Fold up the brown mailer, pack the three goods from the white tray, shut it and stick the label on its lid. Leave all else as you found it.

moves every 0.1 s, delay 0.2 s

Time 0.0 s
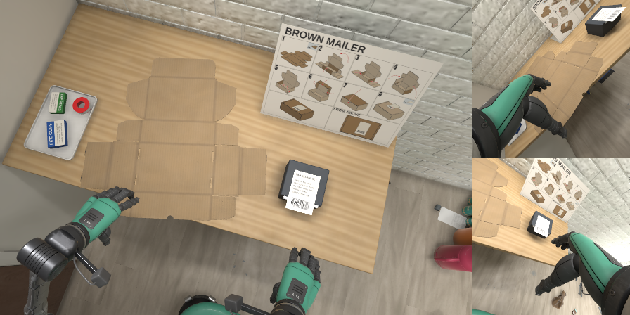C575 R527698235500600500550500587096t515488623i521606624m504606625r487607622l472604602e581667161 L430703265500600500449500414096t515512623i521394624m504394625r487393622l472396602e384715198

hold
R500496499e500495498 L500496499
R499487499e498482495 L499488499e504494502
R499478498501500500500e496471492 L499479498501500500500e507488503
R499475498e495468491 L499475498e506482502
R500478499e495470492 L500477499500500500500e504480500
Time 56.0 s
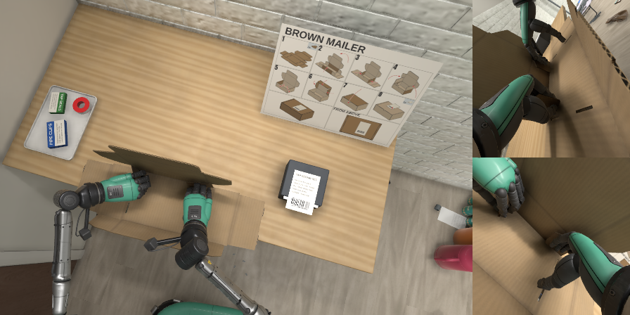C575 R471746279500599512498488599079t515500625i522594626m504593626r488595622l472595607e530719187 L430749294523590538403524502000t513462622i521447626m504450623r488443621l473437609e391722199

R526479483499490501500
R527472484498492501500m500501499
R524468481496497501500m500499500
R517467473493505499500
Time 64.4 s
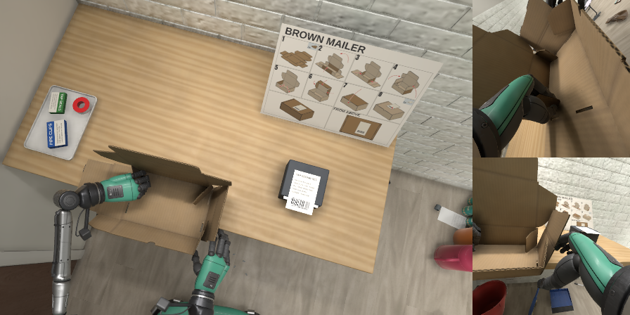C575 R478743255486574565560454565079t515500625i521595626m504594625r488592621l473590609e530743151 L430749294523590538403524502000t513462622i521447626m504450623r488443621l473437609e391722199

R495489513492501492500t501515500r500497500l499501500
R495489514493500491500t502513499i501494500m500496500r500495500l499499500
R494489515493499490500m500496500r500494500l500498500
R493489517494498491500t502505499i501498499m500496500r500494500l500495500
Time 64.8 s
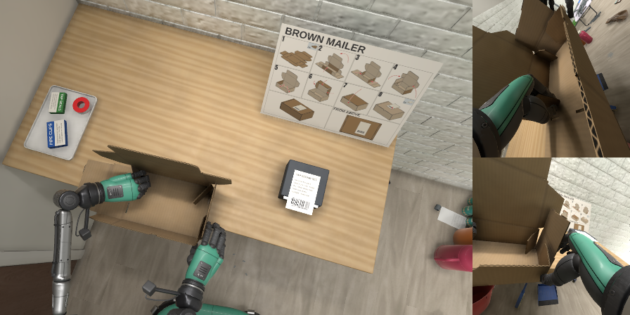C575 R476739259497583555557456569059t514513625i520584627m504588625r488589621l472590609e522740160 L430748294523590538403524502000t514463622i521447627m504450623r488443621l473437609e391722199

R492490517495498492500t502503499i501499499m500494500r500491500l500492500e494486525
R492492512497498495500i502498499m500494499r500491500l500492500
R495497507t502503500i502499500m500496500
Rt503502500
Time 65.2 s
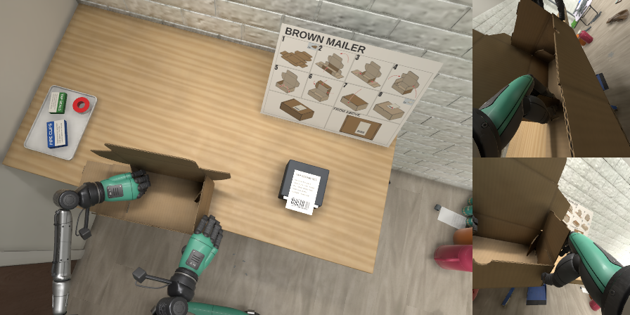C575 R475735263506587549551455574053t512513624i518581625m504582625r488579621l473581609e519736169 L430748295523590538403524502000t514463622i521447627m504450623r488443621l473437609e391721199

Rt503501500i503500500
Ri503501500 L501517497
R495499504501497499500t503501500
R494497505504489496500t502501500m500501500
R492496507507480494500t502501500
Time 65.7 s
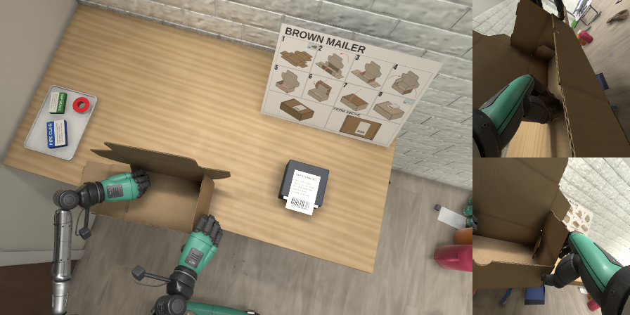C575 R475735263506587549551455574053t513512624i518581625m504580625r488577621l473579609e520736169 L430748295523590538403524502000t514463622i521447627m504450623r488443621l473437609e391721199

R490495508508475493500
R489494508508474493500t500502500
R487495507505475493500e531492504
R485497508501477493500e526489509
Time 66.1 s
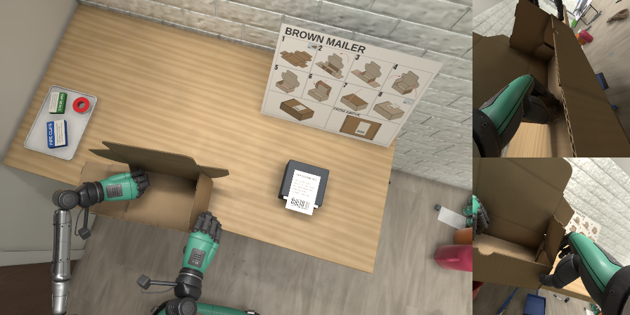C575 R475734265501583556528446579058t517508624i515582625m504581625r488577621l473579609e531736167 L429748295523590538403524502000t513464623i521448626m504450623r488443621l473437609e391721199

R489503508495480493500i504498500
R492505508492482493500
R494507508488487491500
R494509509485493487500
